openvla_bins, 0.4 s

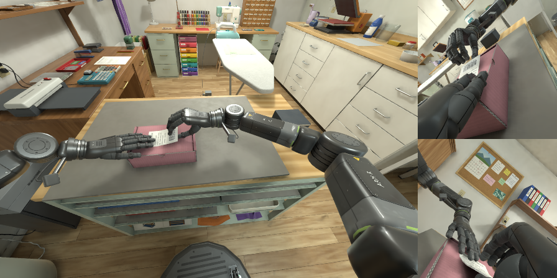R -124 -20 502, -78 49 39, -62 -46 -64, 19, tips 15 28 124, 21 62 126, 4 62 125, -12 63 122, -27 65 109. L -283 79 510, 27 52 81, -84 54 -6, 31, tips 55 -104 75, 27 -144 96, 4 -155 100, -17 -146 96, -40 -123 85. Base. Head -9 39. Camera 467, 3 -67 -74

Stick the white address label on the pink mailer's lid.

140 127 126 128 135 131 43 128 132 128 128 128 128 128 128 128 128 128 128 128 128 128 128 128 128 128 128 128 41 128 128 128 128 128 129 128 127 128 127 130 129 128 128 128 128 128 128 128 128
